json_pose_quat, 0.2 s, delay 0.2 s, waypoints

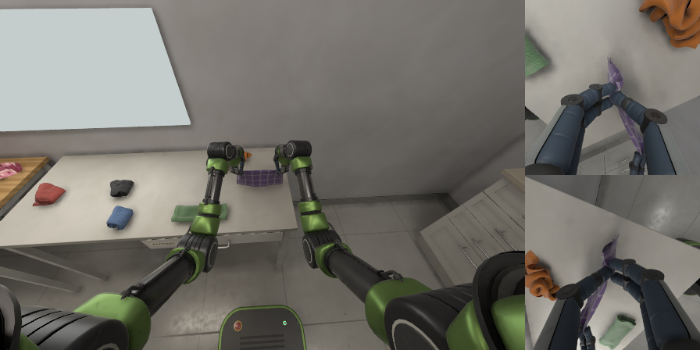R 716 -116 943, 14 7 -99, -88 -44 -16, 0, tips 0 -8 146, 12 4 146, -12 4 146. L 720 75 943, 14 -8 -99, 87 -47 16, 0, tips 0 7 146, 12 -5 147, -12 -4 147. Base. Head -3 49. Camera 114 -4 1600, 66 -3 -75, -5 -100 0
{"right": {"position": [0.716, -0.116, 0.943], "rotation": [0.068, -0.848, 0.524, -0.042], "gripper": 0.000, "thumb": [0.000, -0.008, 0.146], "index": [0.012, 0.004, 0.146], "middle": [-0.012, 0.004, 0.146]}, "left": {"position": [0.720, 0.075, 0.943], "rotation": [0.069, 0.857, 0.508, 0.043], "gripper": 0.000, "thumb": [0.000, 0.007, 0.146], "index": [0.012, -0.005, 0.147], "middle": [-0.012, -0.004, 0.147]}, "base": [0.000, 0.000, 0.000], "head": [-0.049, 0.849]}

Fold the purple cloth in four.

{"right": {"position": [0.686, -0.115, 0.918], "rotation": [0.109, -0.844, 0.521, -0.066], "thumb": [0.000, 0.005, 0.140], "index": [0.012, -0.005, 0.142], "middle": [-0.012, -0.004, 0.143]}, "left": {"position": [0.690, 0.077, 0.918], "rotation": [0.110, 0.853, 0.506, 0.065], "thumb": [0.000, -0.007, 0.139], "index": [0.012, 0.006, 0.142], "middle": [-0.012, 0.006, 0.142]}, "head": [-0.051, 0.851]}
